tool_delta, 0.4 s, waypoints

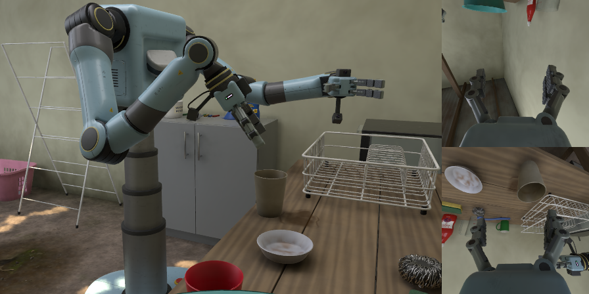R 87 157 793, 56 83 -2, 5 -1 100, 104. L 326 48 891, -6 1 -100, 100 1 -6, 104. Camera 348, 0 21 98, 100 0 0

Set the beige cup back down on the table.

R503483478500500500500 L500500500
